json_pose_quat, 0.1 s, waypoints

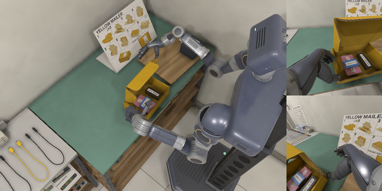R 594 -103 932, -11 70 -71, 96 25 9, 77, tips 15 5 124, 21 101 126, 4 93 125, -13 94 122, -28 89 109. L 451 175 873, 1 -58 -82, -99 -10 6, 49, tips 15 -15 124, 21 -79 125, 4 -79 125, -12 -80 122, -27 -82 109. Base. Camera 58 666 2039, 31 -43 -85, -81 -59 0
{"right": {"position": [0.594, -0.103, 0.932], "rotation": [0.273, -0.551, -0.742, -0.267], "gripper": 0.077, "thumb": [0.015, 0.005, 0.124], "index": [0.021, 0.101, 0.126], "middle": [0.004, 0.093, 0.125], "ring": [-0.013, 0.094, 0.122], "little": [-0.028, 0.089, 0.109]}, "left": {"position": [0.451, 0.175, 0.873], "rotation": [0.222, 0.712, -0.634, 0.204], "gripper": 0.049, "thumb": [0.015, -0.015, 0.124], "index": [0.021, -0.079, 0.125], "middle": [0.004, -0.079, 0.125], "ring": [-0.012, -0.080, 0.122], "little": [-0.027, -0.082, 0.109]}, "base": [0.000, 0.000, 0.000]}

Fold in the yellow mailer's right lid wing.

{"right": {"position": [0.568, -0.099, 0.929], "rotation": [0.272, -0.535, -0.744, -0.292], "gripper": 0.070, "thumb": [0.015, 0.011, 0.124], "index": [0.021, 0.103, 0.125], "middle": [0.004, 0.087, 0.125], "ring": [-0.013, 0.087, 0.122], "little": [-0.028, 0.081, 0.110]}, "left": {"position": [0.449, 0.173, 0.864], "rotation": [0.230, 0.713, -0.634, 0.194], "gripper": 0.055, "thumb": [0.014, -0.013, 0.124], "index": [0.020, -0.088, 0.125]}}
